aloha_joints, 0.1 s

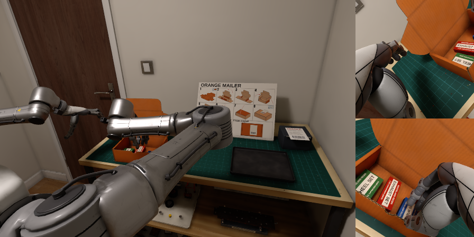R joints 83 42 -79 117 49 -84 93, 639 -17 960, 1 0 -100, 100 5 1, 16, tips 16 34 134, 25 66 135, 6 66 135, -11 68 131. L joints 61 75 -55 129 58 -64 55, 624 235 1012, 9 -3 -100, -94 33 -9, 104, tips 6 39 115, 25 -142 113, 6 -142 113, -11 -143 109. Torso joints 660. Base. Camera -43 -444 1419, 86 30 -41, 29 -95 -7
[1.070, 1.308, -0.958, 2.249, 1.010, -1.119, 0.952, 1.00, 0.006, 0.039, 0.115, 0.025, -0.142, 0.113, 0.006, -0.142, 0.113, -0.011, -0.143, 0.109, 1.440, 0.736, -1.376, 2.045, 0.858, -1.459, 1.623, 0.16, 0.016, 0.034, 0.134, 0.025, 0.066, 0.135, 0.006, 0.066, 0.135, -0.011, 0.068, 0.131, 0.660, 0.000, 0.000, 0.000]

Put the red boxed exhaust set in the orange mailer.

[1.076, 1.278, -0.974, 2.220, 1.019, -1.063, 0.814, 1.00, 0.007, 0.031, 0.121, 0.025, -0.133, 0.122, 0.006, -0.133, 0.122, -0.011, -0.133, 0.118, 1.436, 0.737, -1.377, 2.046, 0.854, -1.457, 1.622, 0.17, 0.015, 0.034, 0.134, 0.025, 0.068, 0.135, 0.006, 0.067, 0.135, -0.011, 0.068, 0.131, 0.660, 0.000, 0.000, 0.000]
